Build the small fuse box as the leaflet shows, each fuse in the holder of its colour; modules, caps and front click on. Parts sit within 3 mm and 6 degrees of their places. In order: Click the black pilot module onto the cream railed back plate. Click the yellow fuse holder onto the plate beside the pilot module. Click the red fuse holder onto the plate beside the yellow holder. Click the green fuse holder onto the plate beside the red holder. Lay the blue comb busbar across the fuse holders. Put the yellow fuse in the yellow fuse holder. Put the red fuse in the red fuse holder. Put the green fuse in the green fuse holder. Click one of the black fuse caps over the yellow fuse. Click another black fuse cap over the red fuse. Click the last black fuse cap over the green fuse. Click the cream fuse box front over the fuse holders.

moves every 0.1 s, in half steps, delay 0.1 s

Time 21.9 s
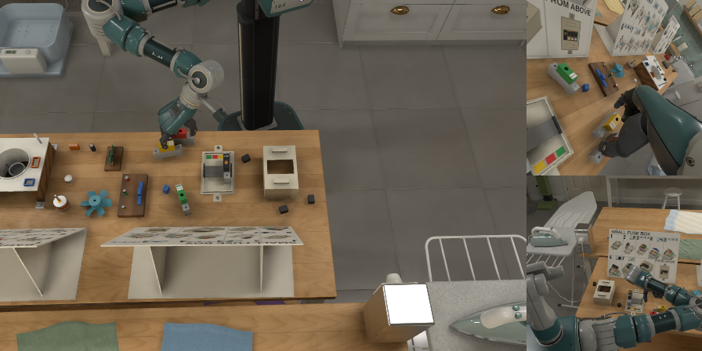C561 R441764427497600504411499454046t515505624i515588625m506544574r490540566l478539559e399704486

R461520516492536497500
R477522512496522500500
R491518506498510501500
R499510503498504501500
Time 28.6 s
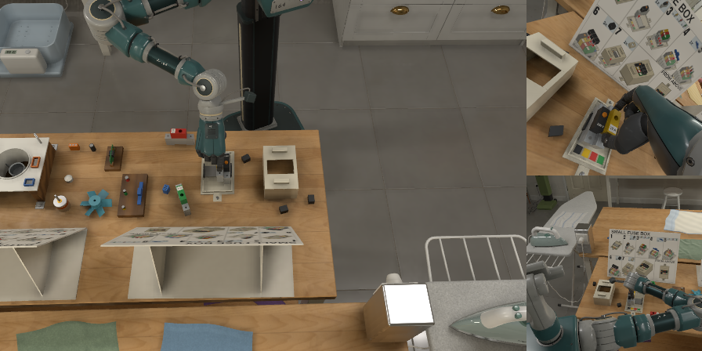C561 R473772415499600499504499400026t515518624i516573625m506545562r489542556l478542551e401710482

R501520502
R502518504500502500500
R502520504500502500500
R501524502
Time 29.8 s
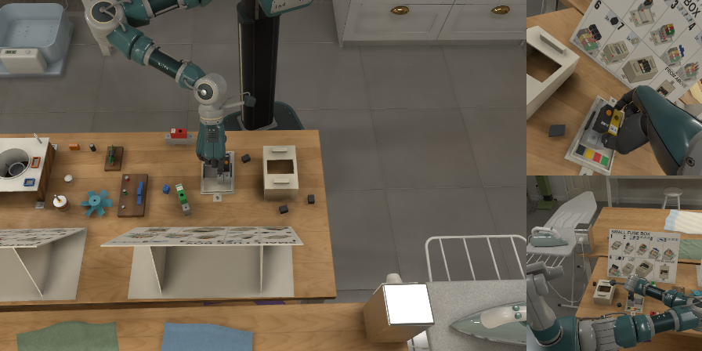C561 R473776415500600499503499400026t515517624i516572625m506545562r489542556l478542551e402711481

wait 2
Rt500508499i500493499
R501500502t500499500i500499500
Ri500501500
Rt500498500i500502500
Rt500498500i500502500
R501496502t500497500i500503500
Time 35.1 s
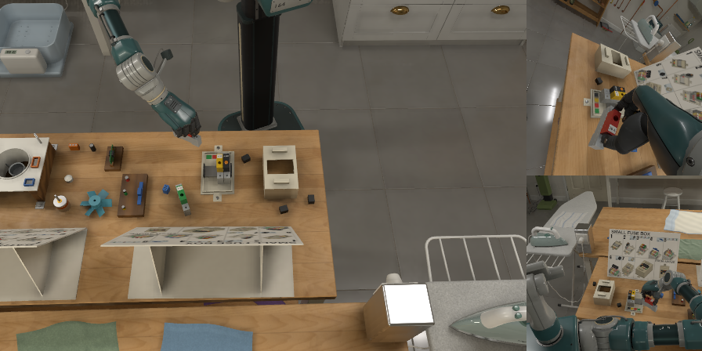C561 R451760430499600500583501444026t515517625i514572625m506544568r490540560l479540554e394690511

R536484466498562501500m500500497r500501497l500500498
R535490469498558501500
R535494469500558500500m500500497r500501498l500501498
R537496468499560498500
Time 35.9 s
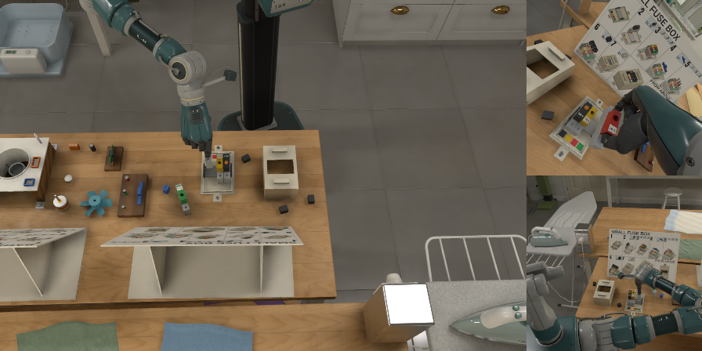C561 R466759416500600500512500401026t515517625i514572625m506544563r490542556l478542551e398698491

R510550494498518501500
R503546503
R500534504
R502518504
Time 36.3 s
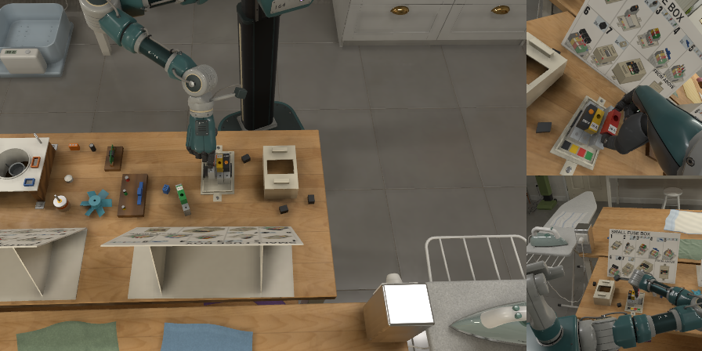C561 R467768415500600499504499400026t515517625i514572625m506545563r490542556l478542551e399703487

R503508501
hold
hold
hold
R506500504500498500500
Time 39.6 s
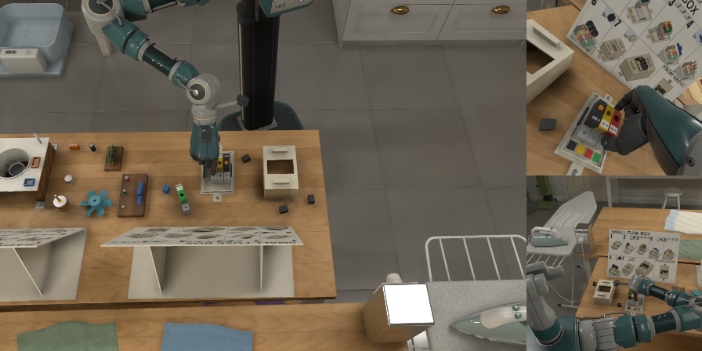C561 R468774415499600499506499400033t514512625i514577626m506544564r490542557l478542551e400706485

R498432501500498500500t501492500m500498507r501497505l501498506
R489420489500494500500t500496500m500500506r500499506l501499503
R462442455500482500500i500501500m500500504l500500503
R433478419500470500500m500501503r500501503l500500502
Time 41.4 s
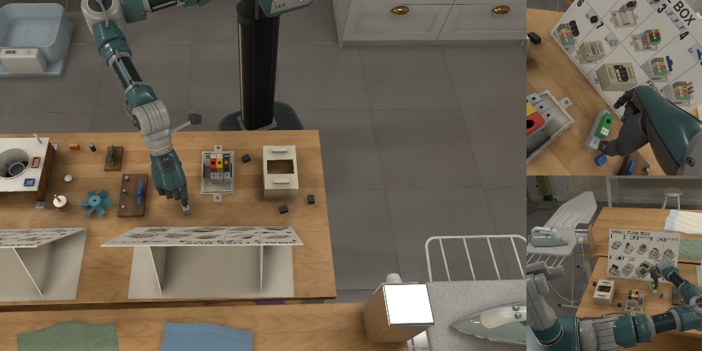C561 R448771390500600499536499407044t515507625i515587626m506544574r490540566l478539559e400707484

R502524504t500503500i500497500
R502516504t500503500i500497500
R502510504t500503500i500496500
Rt500503500i500496500
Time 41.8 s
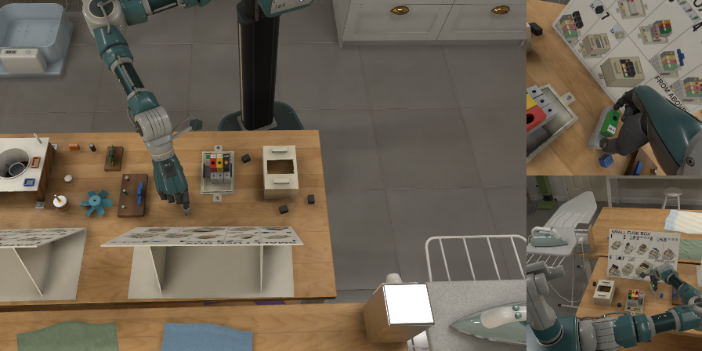C561 R448776390499600499537500407038t515511625i515583626m506544574r490540566l478539559e401708483

Rt500503500i500496500
Rt500503500i500495500
Rt500504500i500495500
Rt500504500i500494500
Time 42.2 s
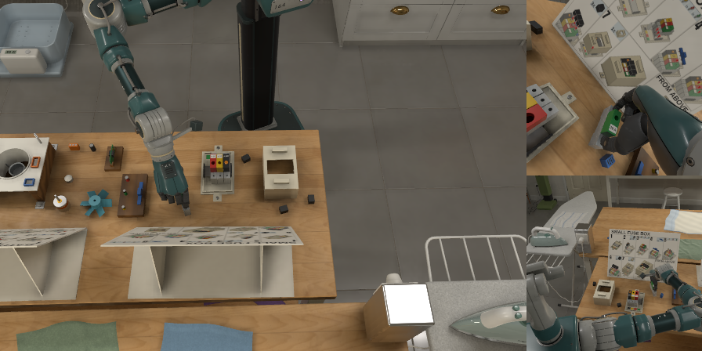C561 R448777390499600499537500407031t515515625i515578626m506544574r490540566l478539559e401709483

R501496502t500504500i500494500
R501486502t500504500i500493500
R504472505498502501500i500495499
R511452517498506501500t501510499i501491498m500500497r500500497l501501498
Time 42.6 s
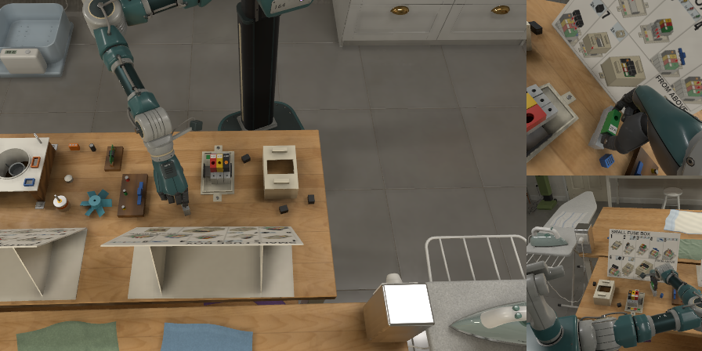C561 R448775390499600499537500407027t515516625i515573626m506544574r490540566l478539559e401708483

R518438534500512500500t501515497i502486496
R532440558502522499500t501516497m500500497r500500497l501501497
R547454578502530499500t501517497i502485497m500500497r500500497l501500498
R552482585500532500500m500500497r500500497l500500498
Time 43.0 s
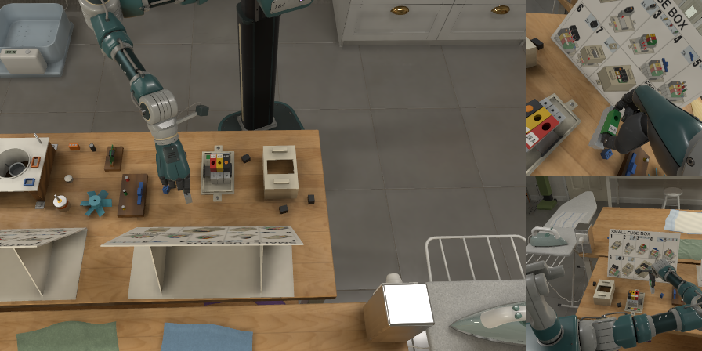C561 R453764399499600499525500403025t515518624i515572625m506544571r490540563l479540557e398699489

R547508578499530498500t501516497m500500497r500500497l500500498
R534528557501522497500
R521534537502514499500m500500497r500501497l500501498
R512530519
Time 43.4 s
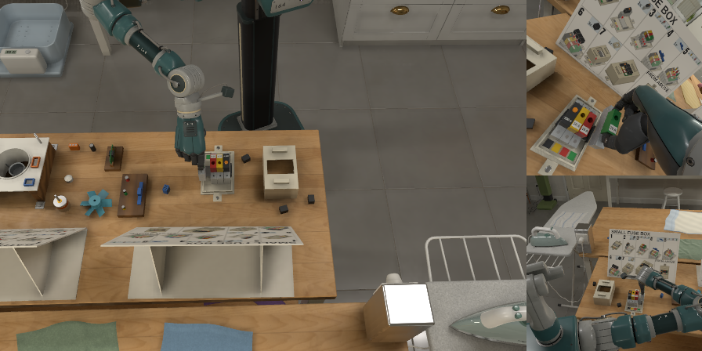C561 R462766413500600499507499400025t515518624i515573626m506544568r490540560l479540555e398698490

R506520509500502500500
R503508503i501484496m500500497r500501498l500501498
hold
hold
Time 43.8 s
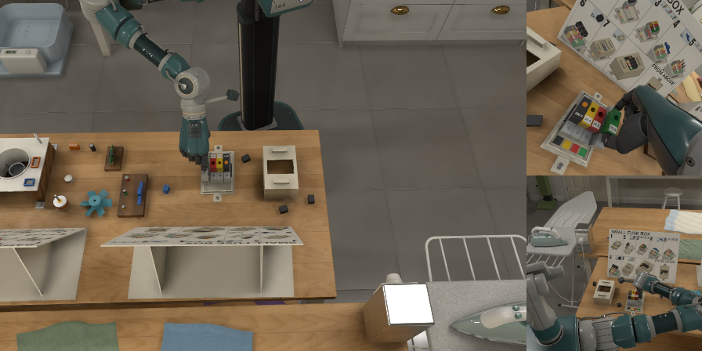C561 R463770414500600499505499400025t515518624i515573625m506544565r490541558l478541552e398699489

R506500504m500501499r500501499l500500499
R510502504501500502500
R510504503
R505506502
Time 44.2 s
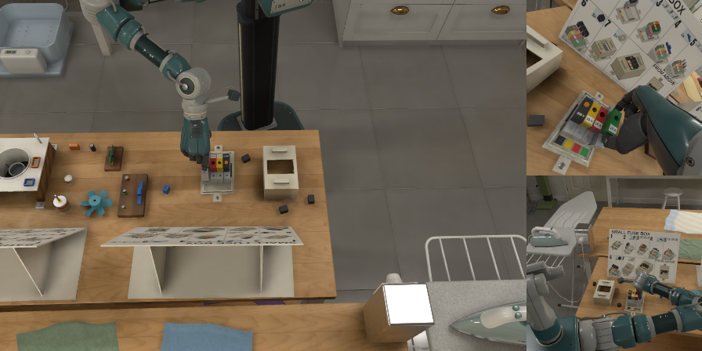C561 R464771415499600500505500400026t515518624i514572625m506545563r490542556l478541551e399701488

R501512502
R502518504
R502520504
R502520504
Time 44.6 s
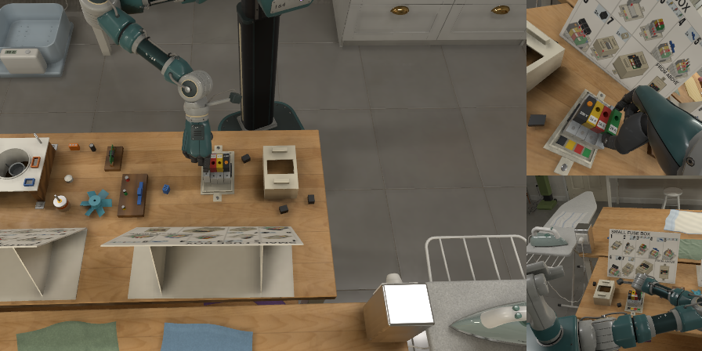C561 R464773415499600500505500400026t515518624i514572625m506545563r490542556l478541551e399702487

R503518501
R501518502
R502522504
R500524504
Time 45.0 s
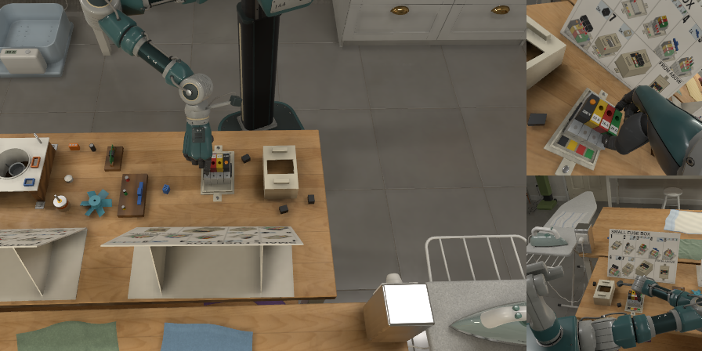C561 R464776415499600499505499400026t514517624i514572625m506545563r490542556l478541551e399703487

hold
hold
R499514503
R500504504
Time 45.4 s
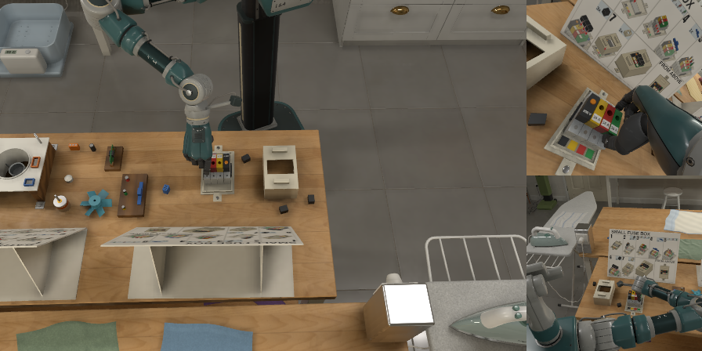C561 R464776415500600499505499400026t514518624i514572625m506545563r490542556l478541551e399703487

R502498504
R502494504
hold
hold
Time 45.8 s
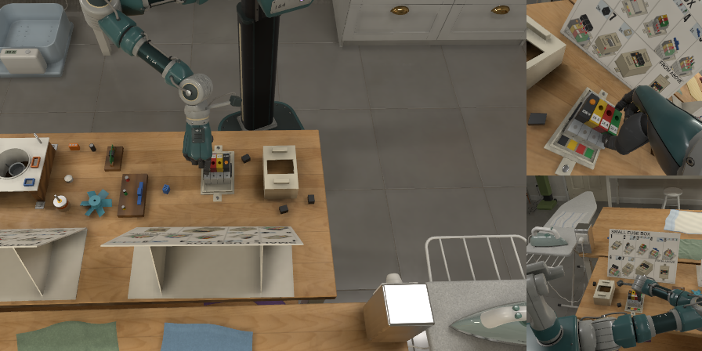C561 R464775415499600500505500400026t514518624i514573625m506545563r490542556l478541551e399703487

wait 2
Rt501508499i501492499
R502498504t500499500i500499500
Ri500501500
R501500502t500498500i500501500
Rt500498500i500501500
R501496502t500497500i500502500
R502480504t500495500i500507500m500499504r500499502l500500502
R501462502t501497500i501506500m500498507r500498506l500499503
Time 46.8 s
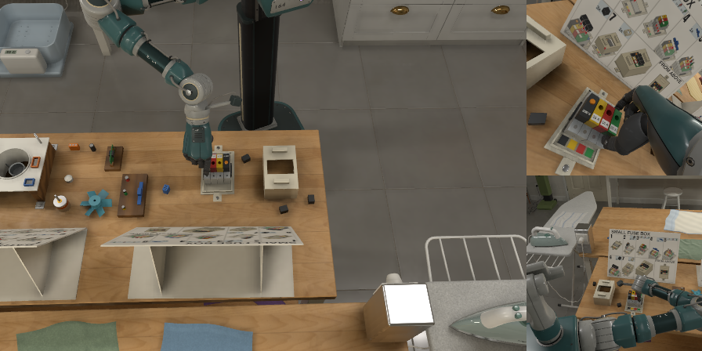C561 R464775415499600500505500400031t514515624i514576625m506545563r490542556l478541551e399702487

R498452501i501504500m500498508l501497504
R488454498m500500506r500499503l501498505
R465468488m500501504r500500502l500500503e493476525
R441486477m500501503r500500502l500500503
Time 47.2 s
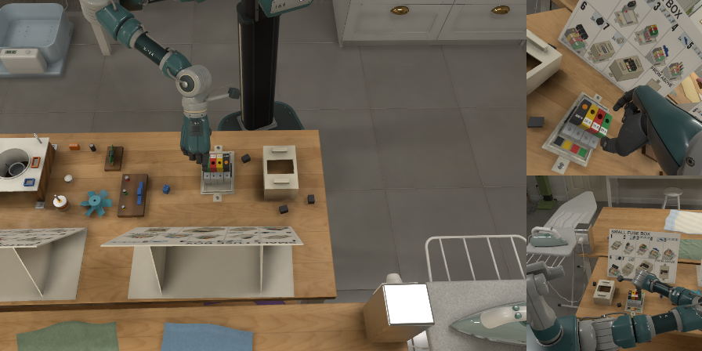C561 R462766414499600500505500400035t515512624i515581625m506543572r490540562l479539556e398698491

R420496468
R410502465r500500502l501500502
R397508460r500500502
R391512456499502498500
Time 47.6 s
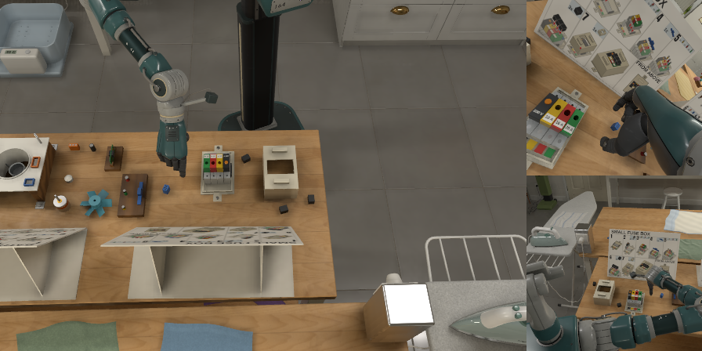C561 R444765406499600500505500400035t515512624i515581625m506544574r490540564l479539559e397692496

R395520459l500500501
R408526464
R431530474
R454530482
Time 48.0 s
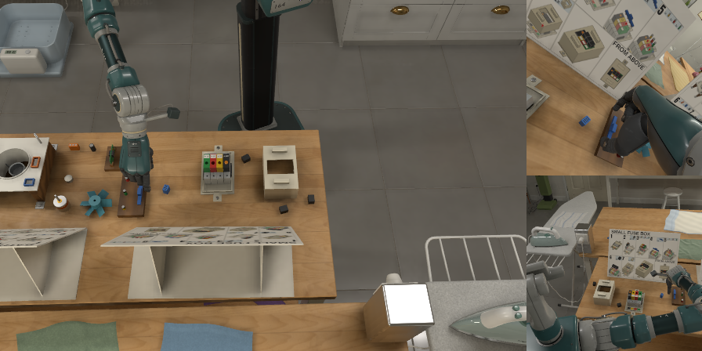C561 R424769398500600500504500400035t515512624i515581625m506544574r490540565l479539560e397692495

R477526492
R493520499
hold
R501502502
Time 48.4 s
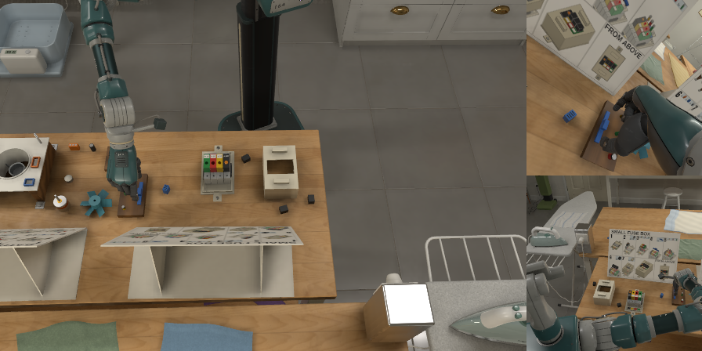C561 R418775395500600500504500400035t515512624i515581625m506544574r490540566l479539560e397694493

hold
hold
R503506503t500503500i500497500
R503512501498500501500t500505500i500495500
R503516501t500505500i500495500
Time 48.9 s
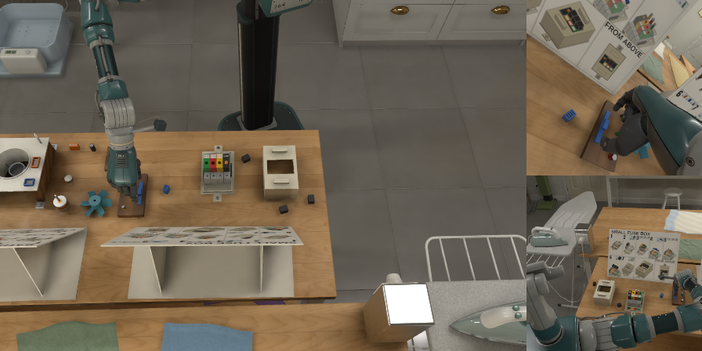C561 R417776395500600500504500400035t515512624i515581625m506544574r490540566l479539560e397695493

R503514501t500504500i500495500
R503512503t500504500i500495500
R503508503i500495500
R502504504t500504500i500495500
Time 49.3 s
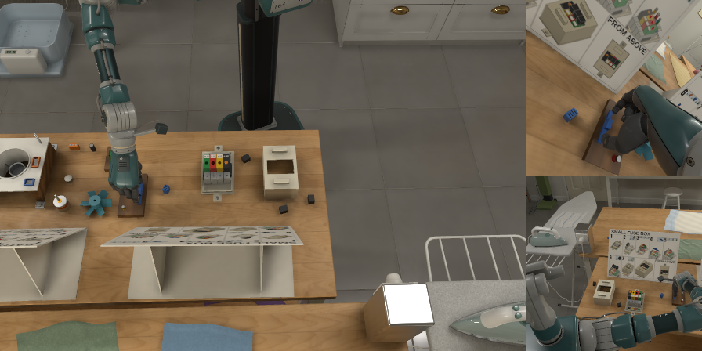C561 R418780394499600499504499400025t515519624i515574625m506544574r490540566l479539560e398696492

Rt500504500i500495500
R501500502t500504500i500495500
Rt500504500i500495500
R503498503t500504500i500495500
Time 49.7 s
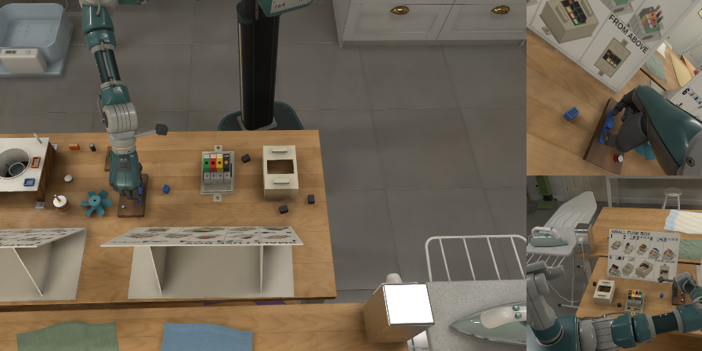C561 R417780394499600499504499400018t515523624i515568626m506544574r490540566l479539560e398697491

Rt500504500i500495500
Rt500504500i500495500
Rt500504500i501494500
Rt500504500i501494500
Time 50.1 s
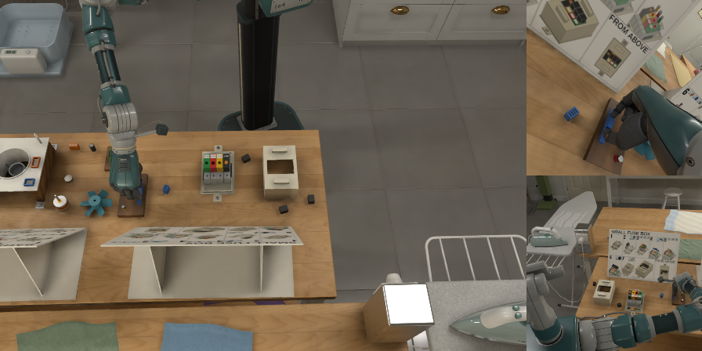C561 R418780394499600499504499400011t515527624i515562626m506544574r490540566l479539560e398696491

Rt499504500i500496500
R502494504t500505499i500495498l500500499
R502488504500498500500t501510497i502490496m500500497r500500498l500500497
R503478503t502514495i503485494r500500497l501500497
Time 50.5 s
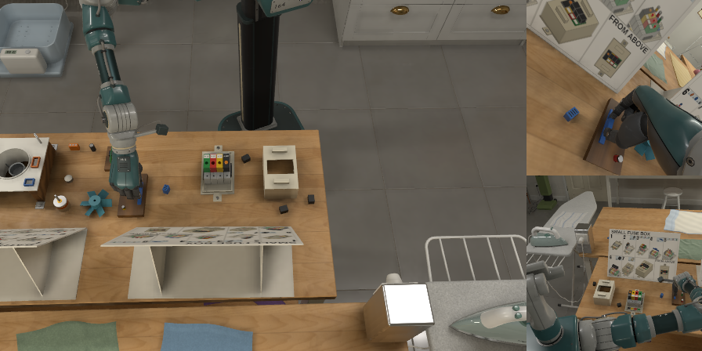C561 R418780394499600499504499400008t515529625i515560626m506544574r490540565l479539559e398696492

R508470503498494501500i502486495m500500497
R525462507500482500500t501515496m500500497r500500497l501501498
R541460511500468500500i502486495m500500497r500500497l500500498
R562460516500450500500m500500497l500500498
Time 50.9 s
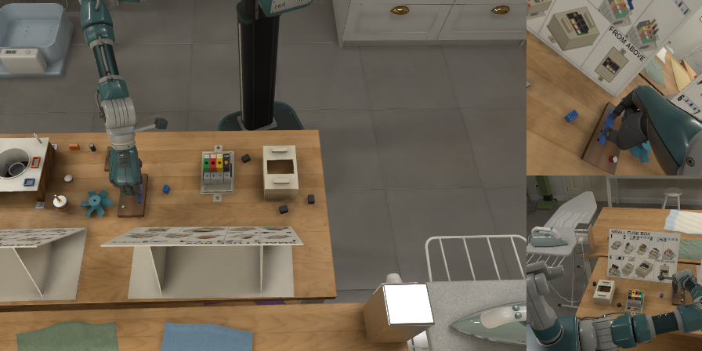C561 R421773395499600499514499401007t515529624i516559625m507544570r491540562l479540556e397694494

R579462520500434500500m500500497r500500497l500500498
R586468521500428500500
R588474520500428500500m500500497r499501497l500501498
R588480520502428499500
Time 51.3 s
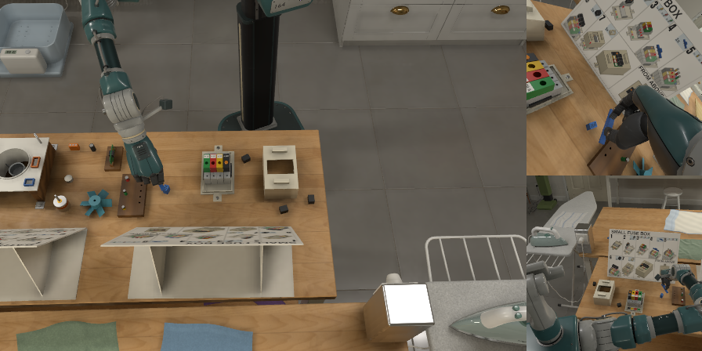C561 R434767398499600498552499414007t515529624i516559625m507544567r491540559l479540554e397695494

R588484520502428499500t502514496m500500497l500501498
R586488521499428498500
R584492522499430498500m500501498r500501499
R579498520500434500500
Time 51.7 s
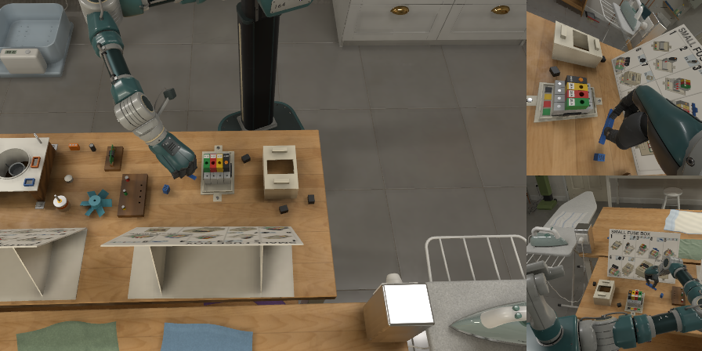C561 R455763403500600498591500458007t515529624i516559625m507544564r490541557l478541552e400707484

R570506517500442500500
R555514514500454500500r500501499l500501499
R541516511500464500500
R525516507500478500500
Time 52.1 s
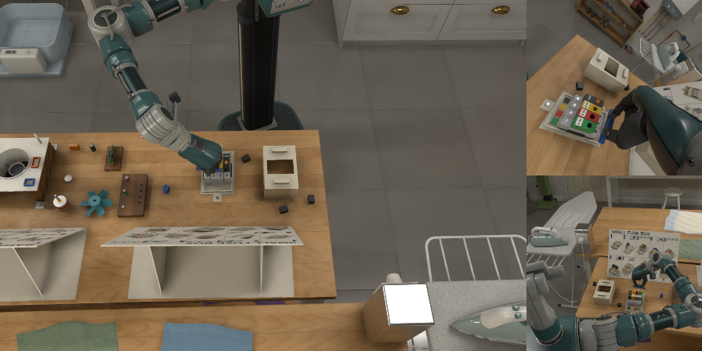C561 R469766406500600499600500497008t515529624i516559625m507545563r490542556l478542551e406716474

R513516505500490500500
R504510505
hold
hold
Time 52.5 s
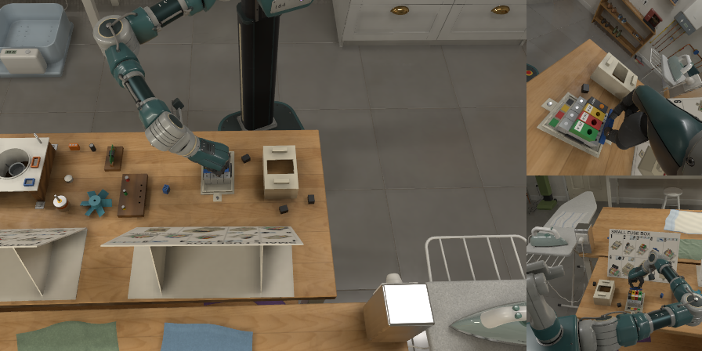C561 R471768407500600499600500504008t515529624i516559625m507545563r490542556l478542551e407717473

R503506501501504502500
R503514501501506502500
R503518503
R502516504500502500500
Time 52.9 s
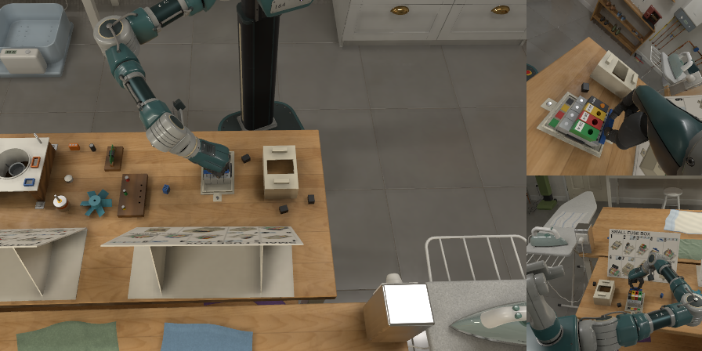C561 R471770406499600499600501502008t515529624i516559625m507545563r490542556l478542551e408718473

R502514504
R501512502
R501510502
R502508504
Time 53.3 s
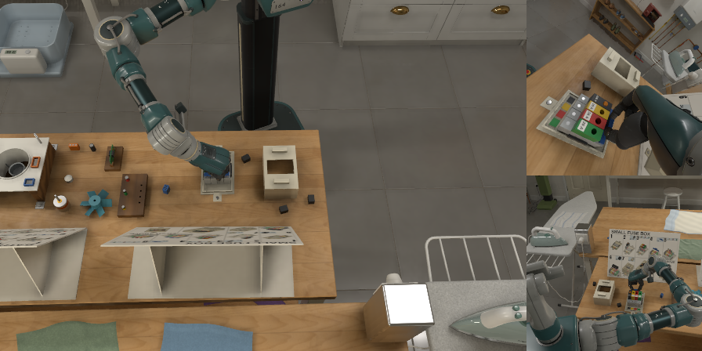C561 R471774406499600499600501501008t515529624i516559625m507545563r490542556l478542551e408719473

R502504504
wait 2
Rt502508498i501493498
R501498502t500501500i500500501
Rt500499500i500501500
Rt500498500i500501500
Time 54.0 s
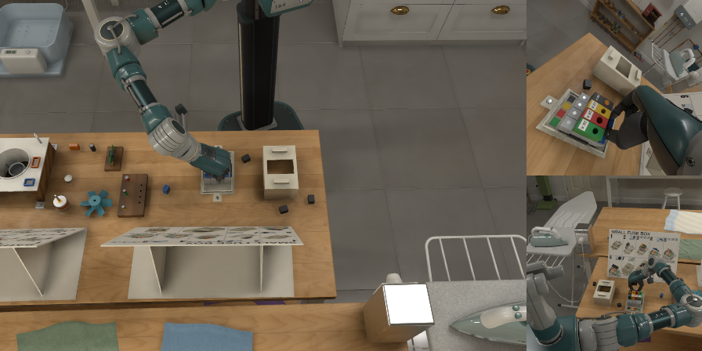C561 R471774406499600499600501501009t515528624i516561626m507545563r490542556l478542551e408719473

Rt500498500i500502499
R501496502t500497500i500503500
R496482502500506500500t500493500i499511500m500499504r500500503l500498503
R488466498498512501500t500494500r500499504
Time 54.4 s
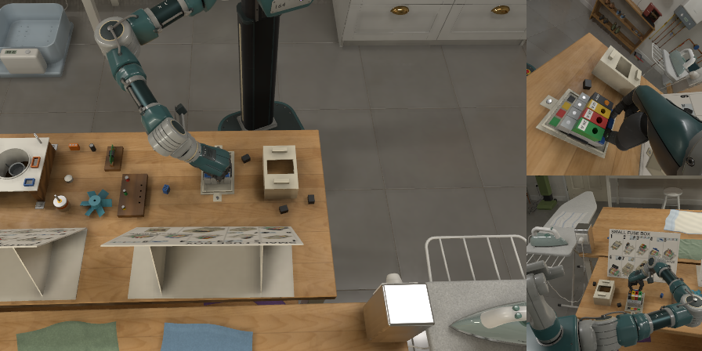C561 R471773406499600500600501499015t515525624i516565626m507545563r490542556l478542551e407718473

R472456494494528500500t500497500i499507500m500499508r500498507l501498506
R454456488491544499500m500499507l501500504
R439464484489556500500m500500506r500500504l501500502
R433472480487562501500m500500502r500500502l500500502
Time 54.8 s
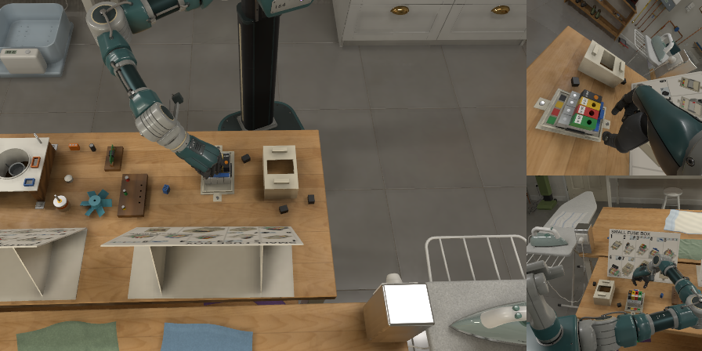C561 R462765403498600494595500470021t515522624i515572626m507543572r490541563l479540557e401708482

R433482478486566503500m499500502r500500502
R433486478488566507500r500500502e483460544
R433492478489566509500r500500502l500500501
R430494477489568509500l500500501
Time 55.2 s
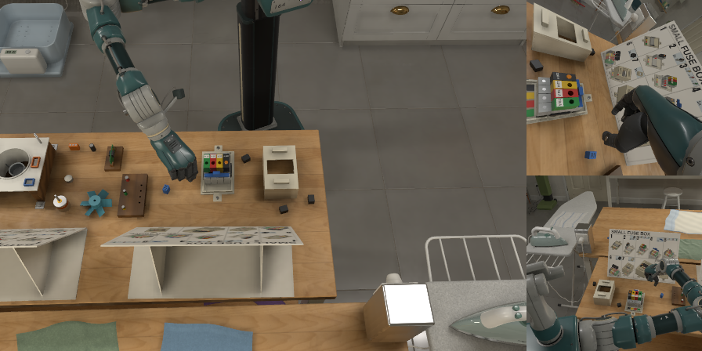C561 R448762398491599488575498433021t515522624i515572626m506543574r490541565l478540558e398700489

R430500477489568511500
R434504475490566513500
R433506473492568512500l501499501
R431510474493568514500
